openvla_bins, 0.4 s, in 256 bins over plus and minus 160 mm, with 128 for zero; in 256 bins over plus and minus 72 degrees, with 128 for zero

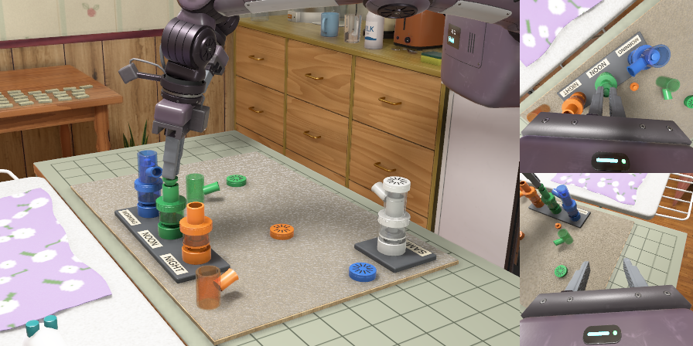R -164 -167 1445, -37 87 -33, -86 -18 48, 58. L -144 -7 1098, -18 91 37, 19 -34 92, 10. Base. Camera 1371, 1 -94 -35

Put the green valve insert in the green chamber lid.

128 128 128 128 128 128 134 128 133 130 128 128 128 18 128 128 128
